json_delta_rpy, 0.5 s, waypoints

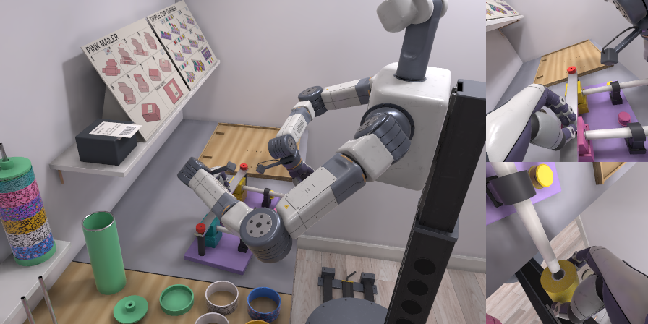R 262 3 77, -68 31 -66, 9 -86 -50, 50, tips 15 13 124, 24 78 126, 7 79 125, -10 42 56, -22 42 51. L 513 152 123, -23 -30 -93, -42 89 -18, 4, tips 16 -37 123, 24 -56 126, 7 -56 125, -10 -41 66, -21 -39 59. Base. Camera 4 1099 861, 37 -78 -50, -90 -43 1

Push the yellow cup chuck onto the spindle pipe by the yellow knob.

{"right": {"position": {"x": 18.1, "y": 1.6, "z": -2.9}, "rotation": {"roll": -0.1, "pitch": 1.7, "yaw": 1.0}, "grip": 0.37, "thumb": {"thumb_x": 2.1, "thumb_y": 30.5, "thumb_z": -6.9}, "index": {"index_x": -1.6, "index_y": -15.3, "index_z": -2.4}, "middle": {"middle_x": -0.5, "middle_y": -15.7, "middle_z": -4.0}, "ring": {"ring_x": -0.1, "ring_y": 0.2, "ring_z": -0.2}, "little": {"little_x": 0.3, "little_y": 0.0, "little_z": -0.1}}, "left": {"position": {"x": -1.9, "y": 2.1, "z": -16.6}, "rotation": {"roll": 0.4, "pitch": 0.8, "yaw": -0.1}, "grip": 0.18, "thumb": {"thumb_x": -7.6, "thumb_y": 12.5, "thumb_z": 2.5}, "index": {"index_x": 0.0, "index_y": 0.1, "index_z": 0.0}, "middle": {"middle_x": 0.1, "middle_y": -0.9, "middle_z": 1.0}, "ring": {"ring_x": -0.2, "ring_y": -0.1, "ring_z": 0.4}, "little": {"little_x": 0.6, "little_y": -0.1, "little_z": -0.1}}, "base": {"forward": 0.0, "left": 0.1, "turn_left": 0.0}}
